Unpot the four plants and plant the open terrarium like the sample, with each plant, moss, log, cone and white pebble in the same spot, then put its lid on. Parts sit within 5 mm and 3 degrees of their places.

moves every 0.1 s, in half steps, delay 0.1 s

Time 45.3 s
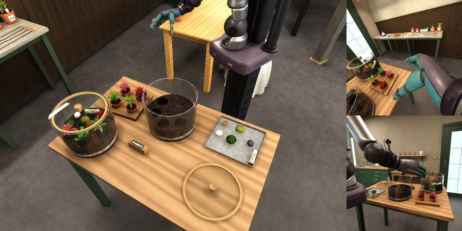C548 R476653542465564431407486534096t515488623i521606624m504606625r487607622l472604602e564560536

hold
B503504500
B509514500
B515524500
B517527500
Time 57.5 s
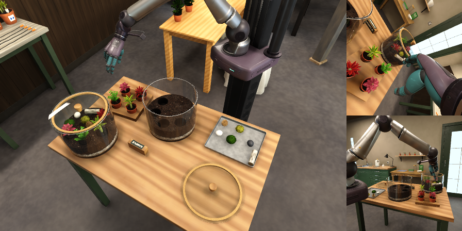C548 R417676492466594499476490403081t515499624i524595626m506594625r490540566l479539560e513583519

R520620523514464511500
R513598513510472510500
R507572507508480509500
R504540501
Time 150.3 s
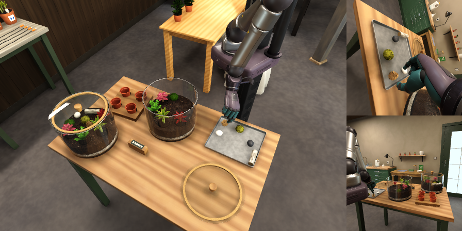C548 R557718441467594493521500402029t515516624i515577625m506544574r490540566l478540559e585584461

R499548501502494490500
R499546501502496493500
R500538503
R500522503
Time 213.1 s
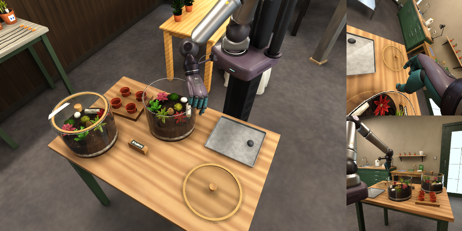C548 R517672412486598486542493409032t515514625i515578625m506543574r490540565l478539559e569569481

R533536382490468513500t499499500i499503500m500500501r500500501l500500501
R534536380489468514500i500503500
R533536379489468514500
R531538380490468513500t500499500
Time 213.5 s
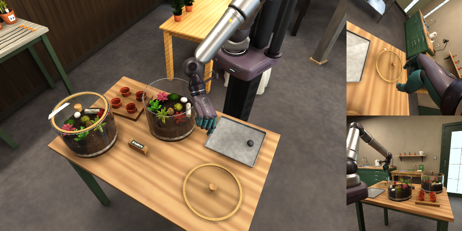C548 R522679390482596478559493419033t515514625i515579625m506543574r490540566l478539560e569577467

R530540382490468513500l501500500
R531548386490468513500
R531560391489466514500
R527578404487462515500
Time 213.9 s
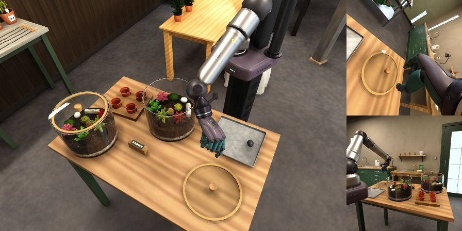C548 R527685372480593471572494431033t515513624i515580625m506543574r490540566l479539560e567589455

R521594421487462515500
R515606444487462515500
R510606465489466514500
R506590483491474511500
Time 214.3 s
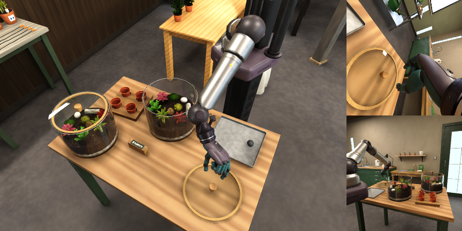C548 R531702355480589459587497451033t515513624i515580625m506543574r490540566l479539560e562604445

R503566494493482507500
R500536500
R500516503499496501500
R500502503
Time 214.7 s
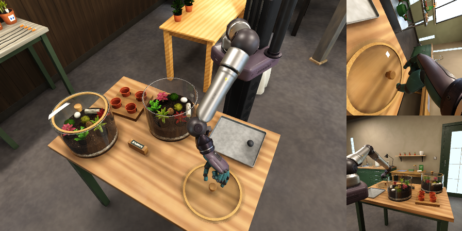C548 R531714353481587454592499460033t515513624i515580625m506543574r490540566l479539560e559614441

hold
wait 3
R500514503
R500530503
R500546503
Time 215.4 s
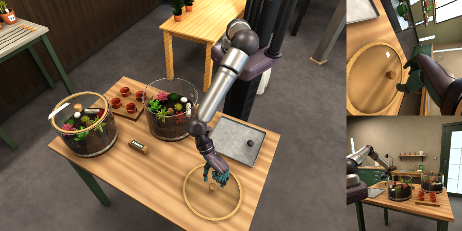C548 R531714353481587454592500460033t515513624i515580625m506543574r490540566l479539560e559615440

R500550503
R500542503499500501500
R500532503
R500516503
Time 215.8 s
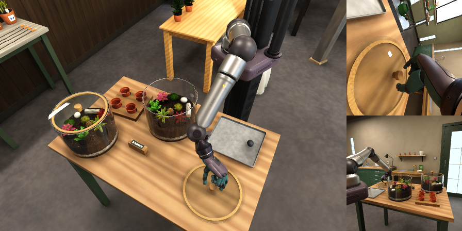C548 R531722353480587454592500460033t515513624i515580625m506543574r490540566l479539560e557621439

hold
hold
Rt500505500i500495500
hold
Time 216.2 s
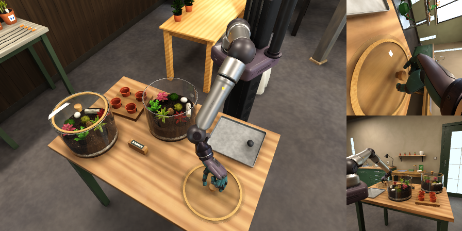C548 R531725353480586454592500460033t515513624i515580625m506543574r490540566l479539560e557622438

Rt500505500i500495500
Rt500504500i500495500
Rt500504500i500495500
Rt500504500i500495500
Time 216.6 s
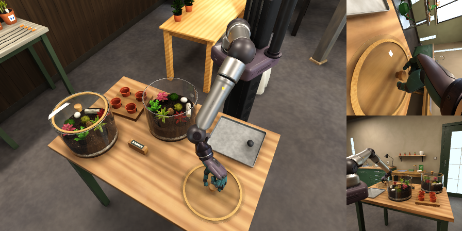C548 R531725353480586454592500460025t515519625i515574625m506543574r490540566l479539560e557622438

Rt500504500i500495500
Rt500505500i500495500
Rt500505500i500495500
Rt500505500i499500500
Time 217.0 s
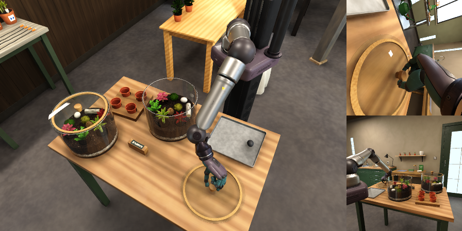C548 R531725353480586454592500460017t515523625i515568626m506543574r490540566l479539560e557622438

Rt500507498i500493498
Rt502519494i503480493m500500497r500500497l500500498
Rt503531488i505468487
Rt503533486i506467485m500500497r500500497l501500497
R501496504t503533487m500500497r500500497
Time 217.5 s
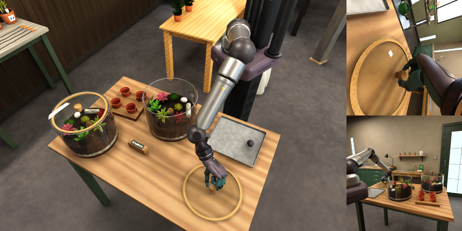C548 R531725353480586454592500460013t515527624i517566625m506543572r490540564l479539558e557622438

R501490504i503467485m500500497r500500497l501500498
R501476501m500500497r500500497l500500498
R501460501m500500497r500500497l500500498
R501446501
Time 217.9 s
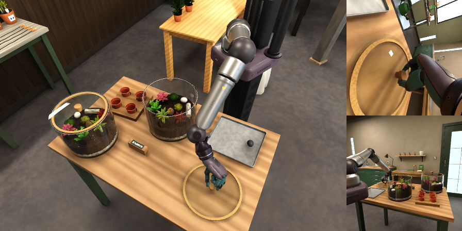C548 R531723353480587454592500460013t516527624i515566625m507543568r490540560l479539555e557621438

R501444504m500500497r500501497l500501498
R501452504
R500468506
R500482503m500501498r499501499l500501498
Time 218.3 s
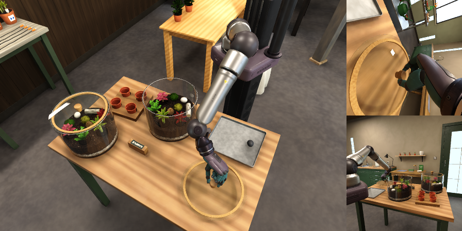C548 R531716353480586454592500460013t516527624i515566625m507543565r490541557l479540553e558616440

hold
hold
Rm500501499r500501499l500501499
R501490504
R501472504
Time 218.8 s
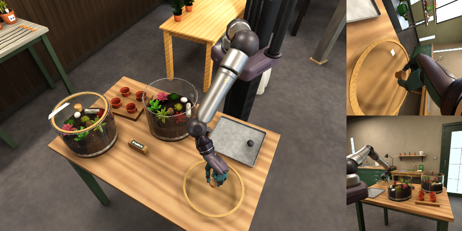C548 R531715353480586454592500460013t516527624i515566625m507545563r490542556l478541551e559615440

R501448504
R498420507500502500500
R497400511500504500500
R493390518500506500500
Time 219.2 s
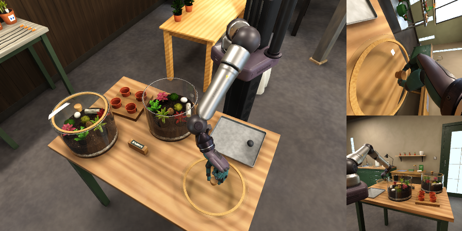C548 R531708353480586454592500460014t516527624i515566625m507545563r490542556l478542551e560611442

R491386525500506500500
R485390537500506500500
R481394546500506500500
R475404561500508500500
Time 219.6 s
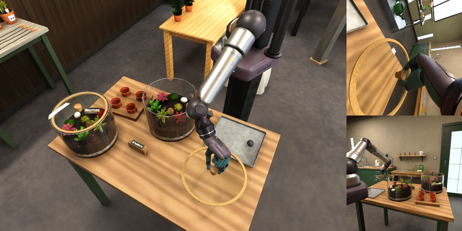C548 R529690357478586455590500457014t516527624i515566625m507545563r490542556l478542551e563599448

R471412570500508500500
R465424579500508500500
R461434586500506500500
R459446593500506500500e504454547
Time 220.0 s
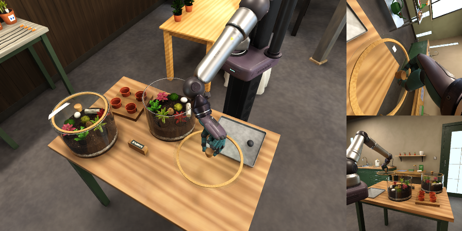C548 R525676367476586455588500453014t516527624i515566625m507545563r490542556l478542551e565588457

R458454597500506500500t501533486r500501500e499458545
R456464601500506500500
R455472603500506500500
R453476604
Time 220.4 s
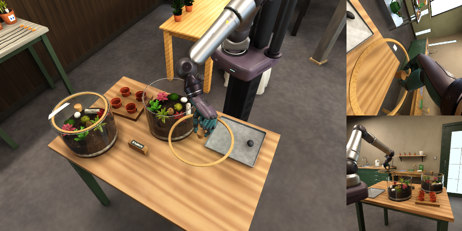C548 R517668383475586456587500450014t516527624i515566625m507545563r490543556l478542551e565579465

R453478604501506499500
R455478603
R455478603500506500500
R455478603500506500500
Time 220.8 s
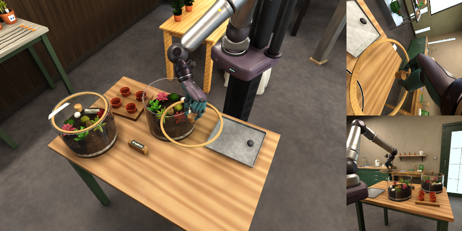C548 R509665400474586457585500447014t515527624i515566625m507545563r490543556l478542551e563574473

R455478603
R453478604501506501500
R453478604
R453478604500506500500
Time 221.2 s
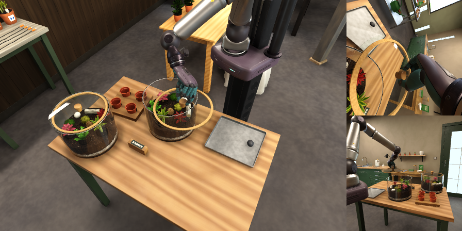C548 R501662417472586458583500445014t515527624i515566625m507545563r490543556l478542551e560570480

R455480603500506500500
R455490603501506499500
R458504600501506499500e474504505
R464530586500506500500
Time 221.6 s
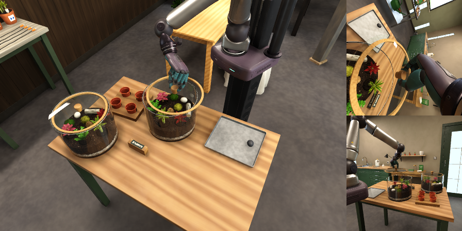C548 R493659434471586459581500442014t515527624i515566625m507545563r490543556l478542551e557568485

R472554566500508500500
R484562541
R493554521
R500532508500502500500
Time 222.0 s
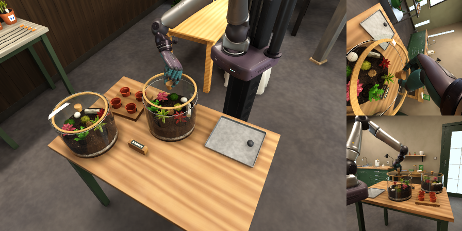C548 R487667446469586460579500439014t515527624i515566625m507545563r490543556l478542551e551571483

hold
hold
hold
hold
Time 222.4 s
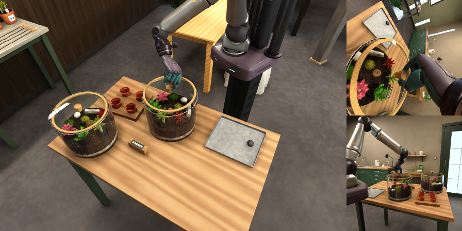C548 R487671447469586460578500438014t515527624i515566625m507545563r490543556l478542551e549572481

hold
hold
R500504503
R500514503
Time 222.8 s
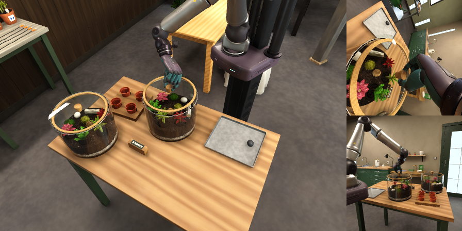C548 R487671447469587461578500438014t515527624i515566625m507545563r490543556l478542551e549572481

R500518503
R503516503
R503514503
R503516503t500525491i504474490
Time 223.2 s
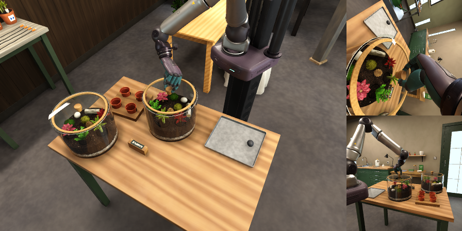C548 R487674447469586460578500438014t515527624i515566625m507545563r490543556l478542551e548574480

Rt500509498i501491498
Rt500499500i500501500
Rt501497500i501503500
R500500503t501495500i501504500
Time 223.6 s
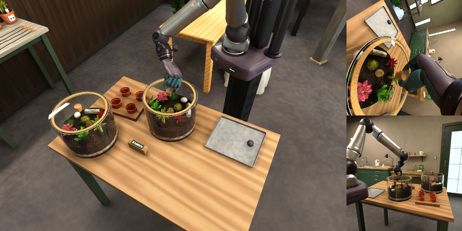C548 R487677447469586460578500438016t515526624i515567625m507545563r490543556l478542551e547574479

Rt500488500i500512500m500499505r500498504l500498504
Rt500490500m500498507r500499504l500499503
Rt500494500i500506500m500498507r500498507l501498506
Rt500499500m500500506l501500503
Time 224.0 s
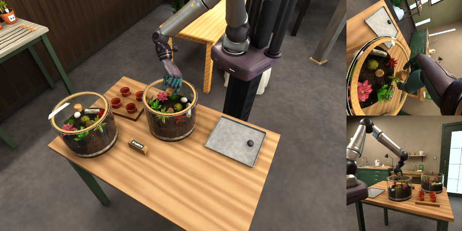C548 R487677447469586460578500438030t515516624i515578625m507544567r490541559l478541553e547575479

Rt500501500i500499500m500500505r500499505l500500503
Rr500500502l500500502
Rr500500502
hold
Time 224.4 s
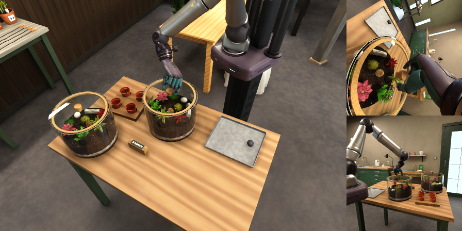C548 R487677447469586460578500438031t515515624i515579625m507543574r490540565l478540558e547575479

Rl500500501
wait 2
R501478504l501499501
R501452504t500494500i500506500
R508424509t500484500i500516500
R517410517
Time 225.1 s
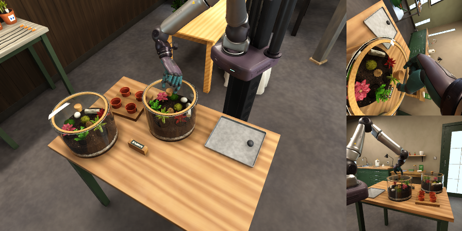C548 R487672447469586460578500438035t515512624i515582625m507543574r490540566l479539560e548573480

R532410530
R543422542
R546442542
R538460536
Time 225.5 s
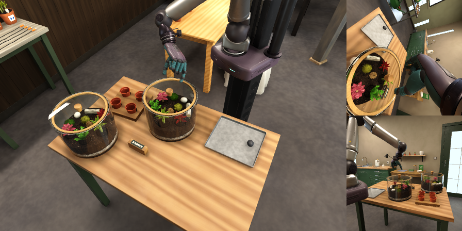C548 R493658452469586460578500438054t515499624i515594625m507543574r490540566l479539560e557566491

R524480522
hold
R504498504
hold
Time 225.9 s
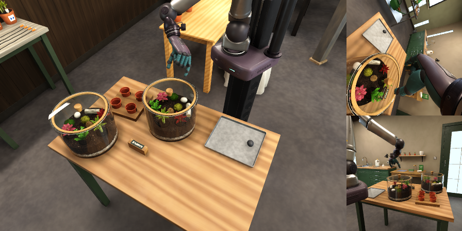C548 R497654455469586460578500438055t515499624i515594625m507543574r490540566l479539560e563562499

hold
hold
hold
hold
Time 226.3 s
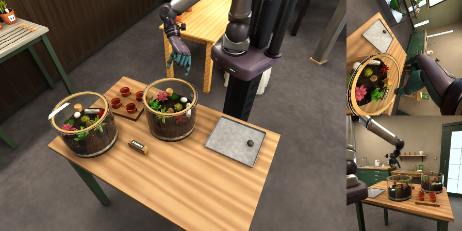C548 R497654455469586460578500438055t515499624i515594625m507543574r490540566l479539560e563562499

hold
hold
hold
hold
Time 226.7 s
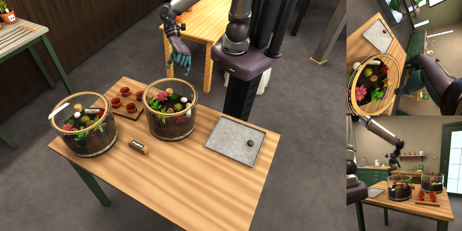C548 R497654455469586460578500438055t515499624i515594625m507543574r490540566l479539560e563562499

done
